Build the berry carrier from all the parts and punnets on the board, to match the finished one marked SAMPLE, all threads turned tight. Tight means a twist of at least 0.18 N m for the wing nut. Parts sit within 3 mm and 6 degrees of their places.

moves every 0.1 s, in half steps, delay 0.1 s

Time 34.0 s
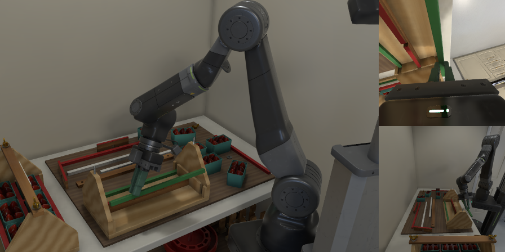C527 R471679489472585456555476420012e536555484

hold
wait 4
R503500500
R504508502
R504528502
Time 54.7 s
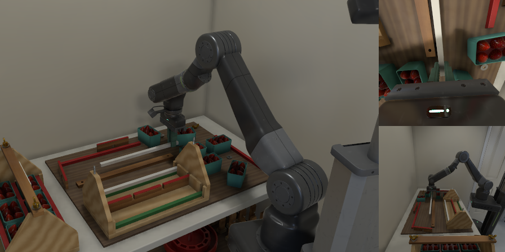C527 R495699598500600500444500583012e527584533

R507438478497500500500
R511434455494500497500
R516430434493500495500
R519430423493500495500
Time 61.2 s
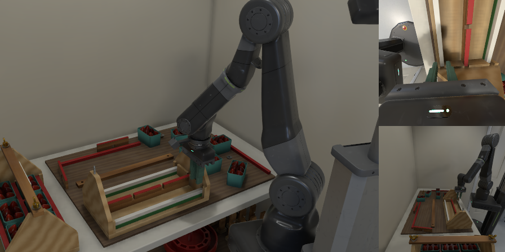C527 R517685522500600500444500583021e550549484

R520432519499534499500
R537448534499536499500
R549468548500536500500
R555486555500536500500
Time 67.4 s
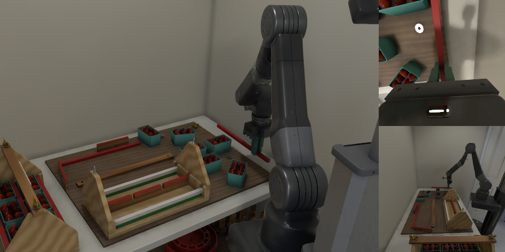C527 R574693580501600499588499547012e568561524

R431420471496528498500
R422430468497528497500
R417438465497526497500
R413444463497528497500
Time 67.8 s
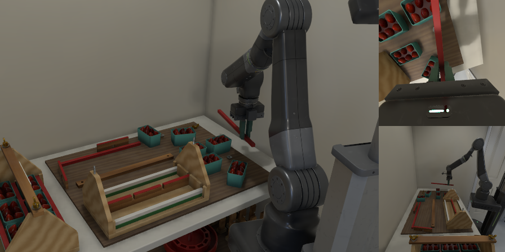C527 R559675574503600497596498527012e564554508

R410450463497528497500
R407456463496528498500
R404462460496528498500
R404466460497528497500
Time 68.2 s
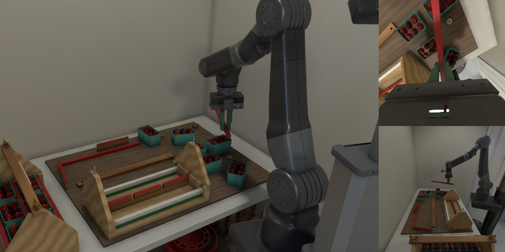C527 R539663566505600494600495505012e560551499

R403470458499526496500
R402474457497526497500
R400480458497528497500
R400484458499528496500
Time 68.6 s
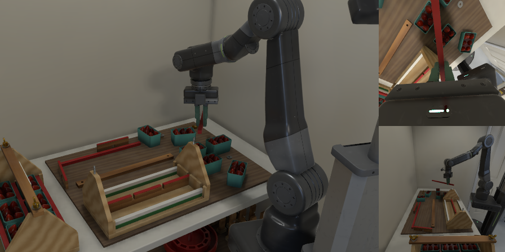C527 R518657557507599491598492485012e554551494

R402486457499528496500
R400490455497528497500
R402496454497528497500
R402502454499528496500
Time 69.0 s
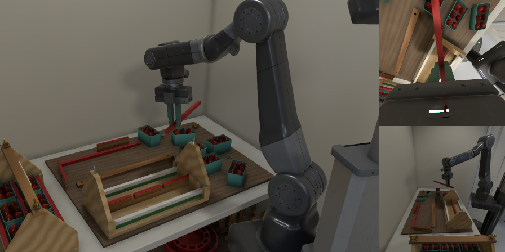C527 R495653548509599488592488464012e545553493

R402506454500526494500
R403512453497526494500
R408522452499528496500
R412532450500528494500
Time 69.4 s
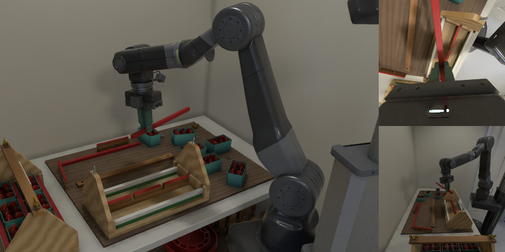C527 R473655537511598485582483446012e532558492

R417544451500528494500
R427556453500528494500
R446572455500526494500
R465582461499524496500
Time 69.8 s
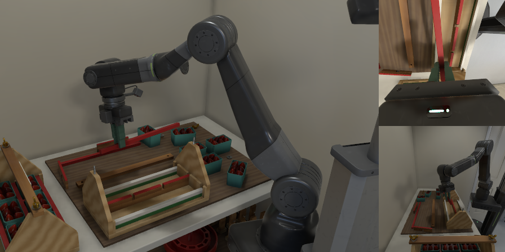C527 R454665526513598483567479429012e517567491

R486572472499520496500
R499552484500514497500
R505526493
hold
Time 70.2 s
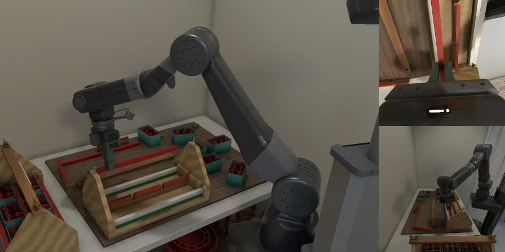C527 R449680520514597480555476420012e509573491

hold
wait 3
R504498499
R506498500
hold
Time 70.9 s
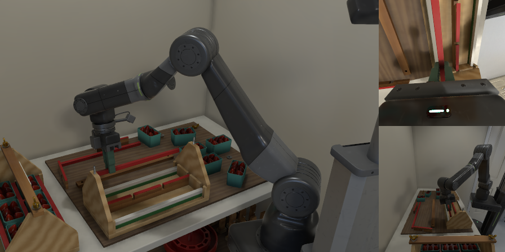C527 R450681520513597481555476420012e509573491

hold
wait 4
R501502499
R502508496
R502526496
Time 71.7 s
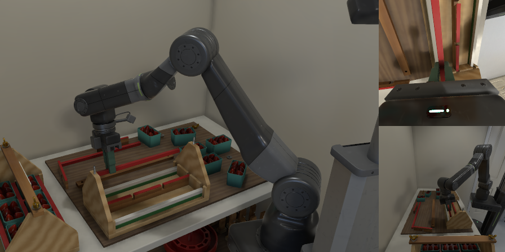C527 R450682520513597480555476420012e509573491

R501544499
R501548499
R500542500
R498526504
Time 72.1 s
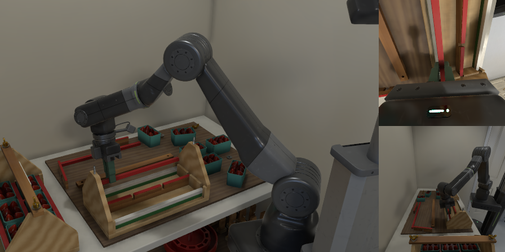C527 R450691520514597480555476420012e505577492

R497510508501500501500
R498504507511500506500
R501506501521500514500
R501510499527500518500
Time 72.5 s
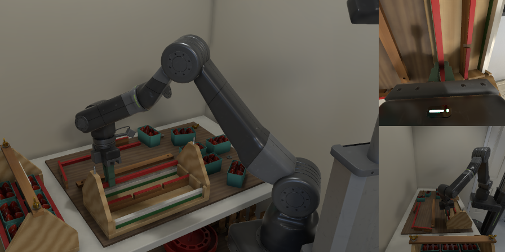C527 R449695521510598486555482419012e504578493

R501512499526500517500
R501508499515500511500
R501506499
R503504500
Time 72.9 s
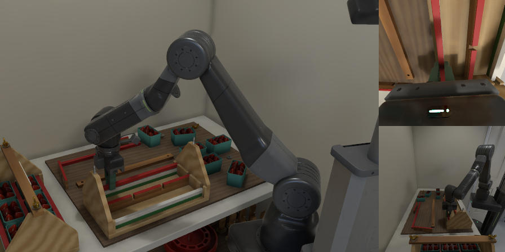C527 R449697521500600500556500417012e507574488

hold
hold
R501498499500500500510
R501498499500500500509
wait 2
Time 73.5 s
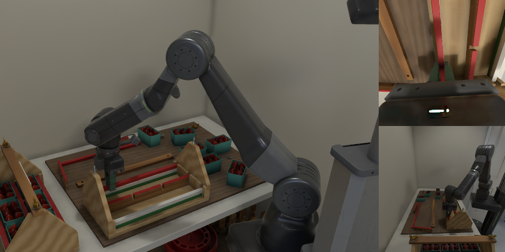C527 R449698521500600500556500417012e507574488

hold
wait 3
R501478501
R497460506
R486464523501500501500
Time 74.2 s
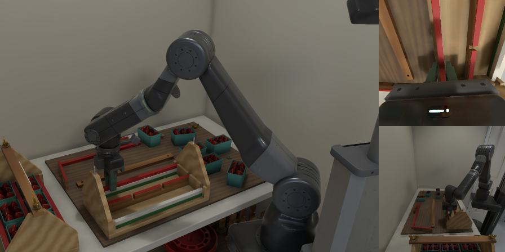C527 R449696521500600500556500417021e507574487

R472480544501500501503
R457488566501500501500
R449492581504500502500
R448496585506500503500
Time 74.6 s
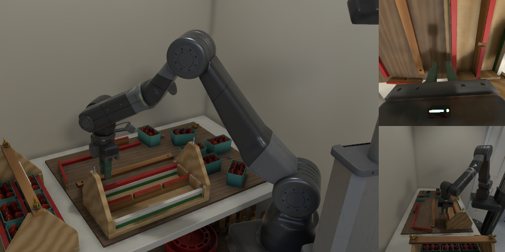C527 R442690530499600501556501417024e506576491

R448500585
R445502585503500503500
R445504585504500504500
R446508584504500504500
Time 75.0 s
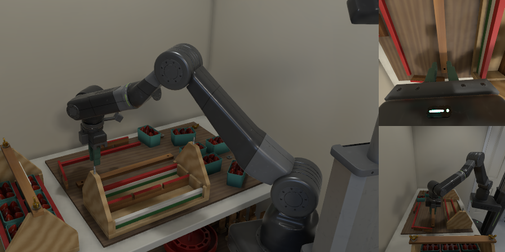C527 R430691549498600503556504417024e499588501

R445512582506500503500
R446518581506500503500
R451522574504500504500
R465526556
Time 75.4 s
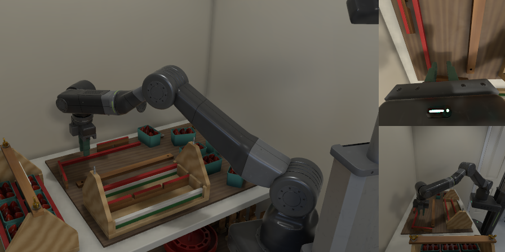C527 R417694568496600506556507418024e491607511

R480526532503500503500
R494514514
hold
hold
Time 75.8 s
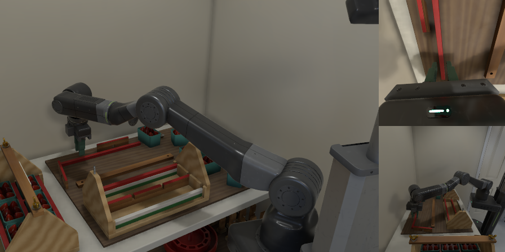C527 R412699577495600508556509418024e487622516

R501498499
hold
hold
hold
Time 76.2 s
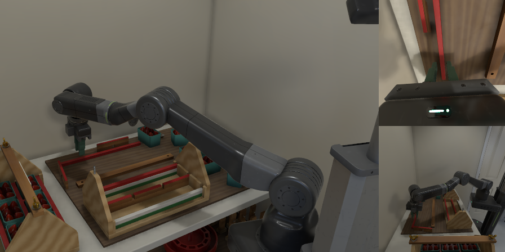C527 R412699577494600508556510418024e487622516

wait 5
R500518500
R499538499
R500542500
R500532500
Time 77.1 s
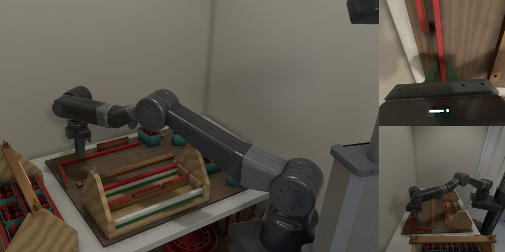C527 R411703577494600508556510418024e486625516

R501516501
hold
hold
R503498497501500501483
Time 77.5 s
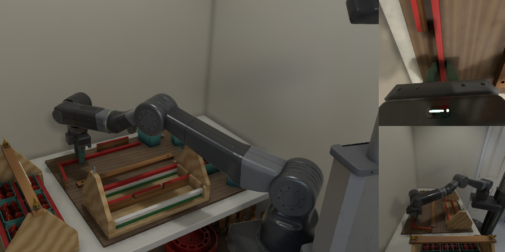C527 R411708577494600508556510418024e485628517

hold
hold
hold
hold
